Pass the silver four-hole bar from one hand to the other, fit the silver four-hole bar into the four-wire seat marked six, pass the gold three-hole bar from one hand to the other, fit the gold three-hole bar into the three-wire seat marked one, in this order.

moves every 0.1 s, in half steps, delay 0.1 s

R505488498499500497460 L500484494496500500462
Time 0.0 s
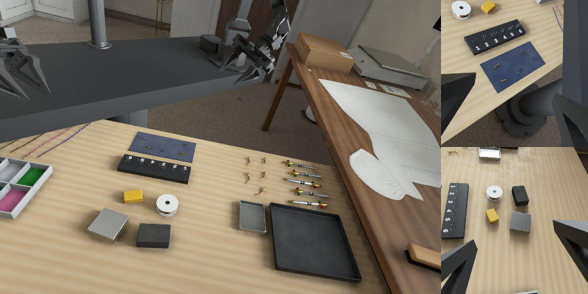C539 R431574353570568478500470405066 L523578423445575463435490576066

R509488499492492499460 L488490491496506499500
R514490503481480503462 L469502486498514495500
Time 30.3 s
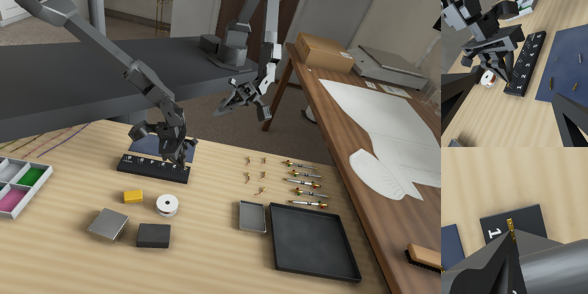C539 R500632379527596495490498400003 L520605415434546441491573567066

R517490496
R519496497500502494500
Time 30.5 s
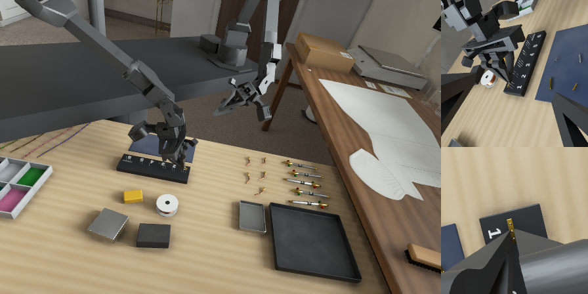C539 R500632379527596495490498400003 L520605415434546441491573567066

R519498497
R519498497
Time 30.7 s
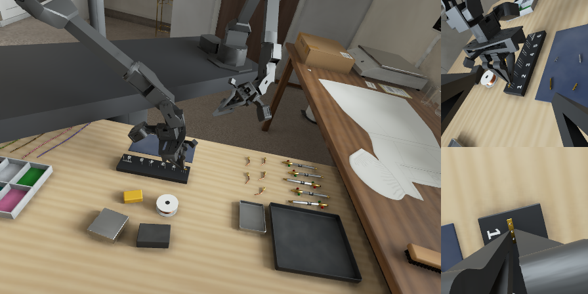C539 R500633379526596495490498400003 L520605415434546441491573567066

R519496497
R519492497
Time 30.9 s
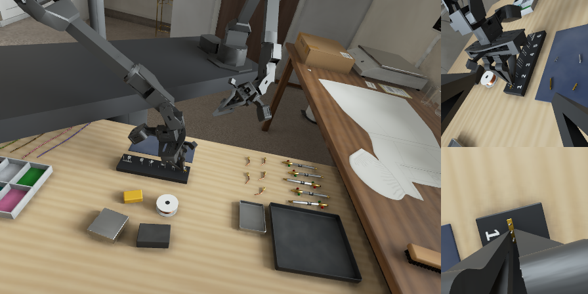C539 R500635379526596495490498401003 L520605415434546441491573567066

hold
hold
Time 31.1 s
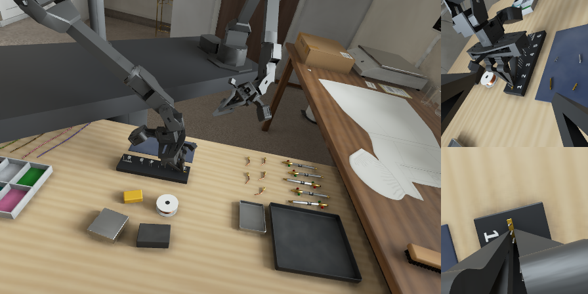C539 R500636379527596495490498401003 L520605415434546441491573567066

R515474500500500494500
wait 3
R515474500500500494511
hold
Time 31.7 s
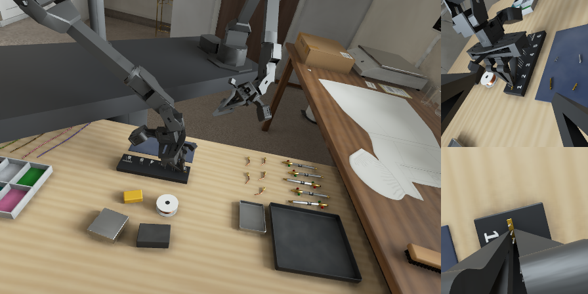C539 R500636379527596495490498401003 L520605415434546441491573567066

hold
R514474501
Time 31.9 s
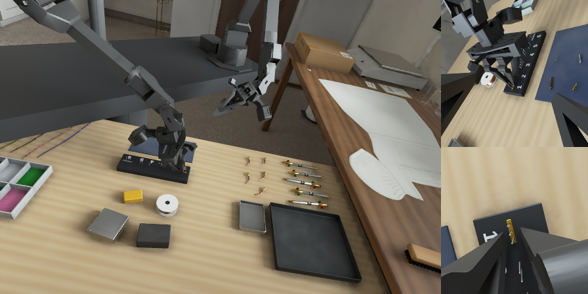C539 R500636378527596495490498401014 L520605415434546441491573567066

hold
R514460501
R516444504
R514422503
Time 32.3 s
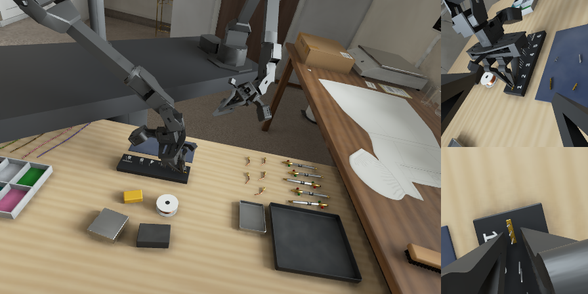C539 R500636378527596495490498401014 L520605415434546441491573567066

R514400503499498491540
R514384497501500486540
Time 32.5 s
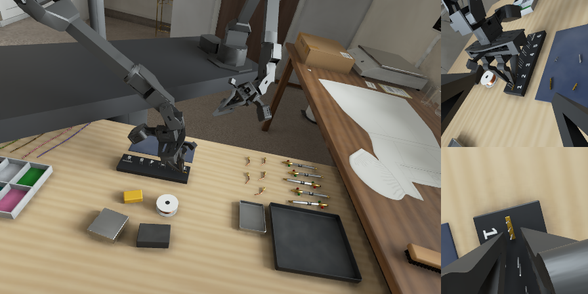C539 R500633378526597495489498401015 L520605415434546441491573567066

R510384485500502483537
R504388463499508480500
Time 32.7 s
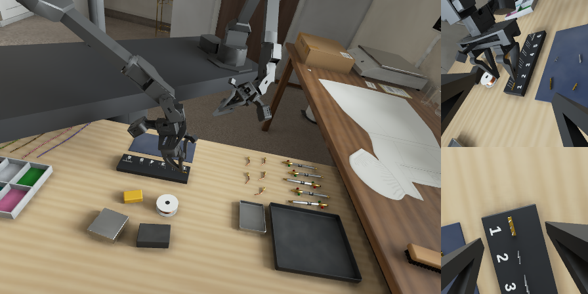C539 R500627379527596495490498401057 L520605415434546441491573567066

R495394436499512480500
R493406424499516480500
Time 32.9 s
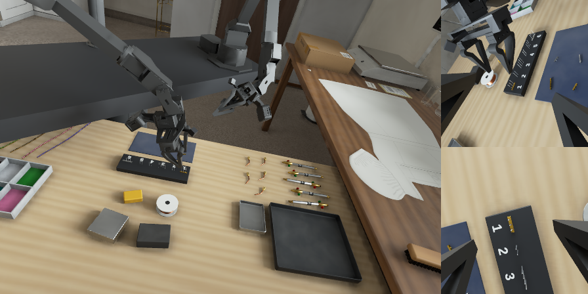C539 R499622377530595495489498401066 L520605415434546441491573567066

R494420429500514485500
R498436450499510487500
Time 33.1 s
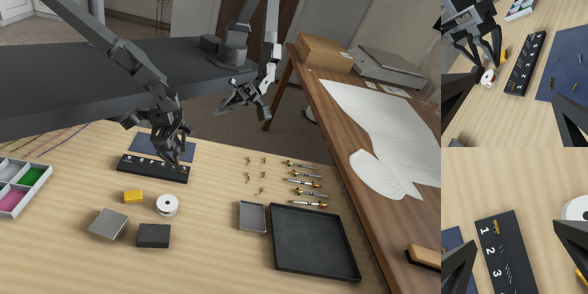C539 R497617371532594494484499401066 L520605415434546441491573567066

hold
hold
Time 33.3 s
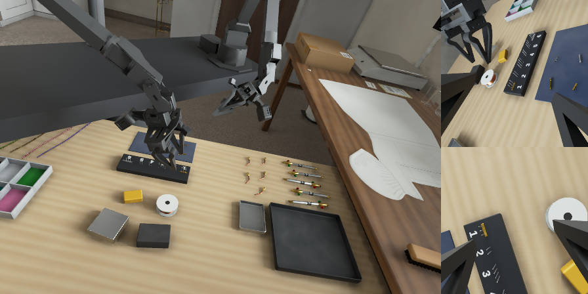C539 R496615367533594493482499402066 L520605415434546441491573567066

hold
hold
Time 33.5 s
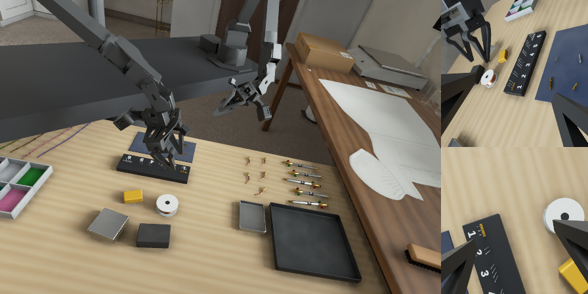C539 R496615367533594492482499402066 L520605415434546441491573567066

hold
hold
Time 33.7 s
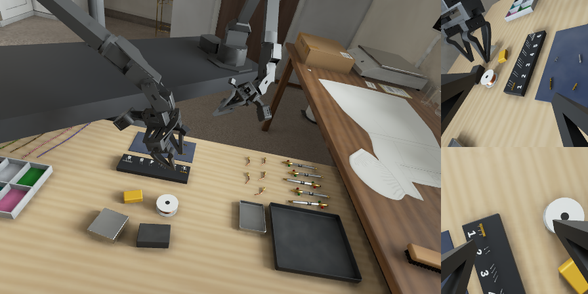C539 R496615367533594492482499402066 L520605415434546441491573567066

hold
hold
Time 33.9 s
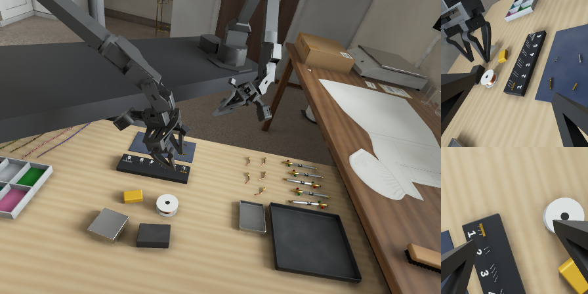C539 R496615367533594492482499402066 L520605415434546441491573567066

hold
hold
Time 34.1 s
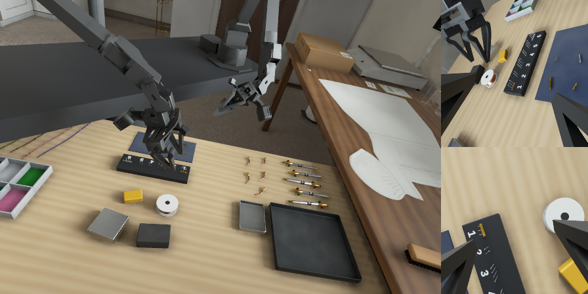C539 R496615367533594492482499402066 L520605415434546441491573567066

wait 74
R514462497
hold
hold
hold
hold
hold
hold
hold
hold
hold
hold
hold
hold
hold
hold
hold
hold
hold
hold
hold
hold
hold
hold
hold
hold
hold
hold
hold
hold
hold
hold
hold
hold
hold
hold
hold
hold
hold
hold
hold
hold
hold
hold
hold
hold
hold
hold
hold
hold
hold
hold
hold
hold
hold
hold
hold
hold
hold
hold
hold
hold
hold
hold
hold
hold
hold
hold
hold
hold
done
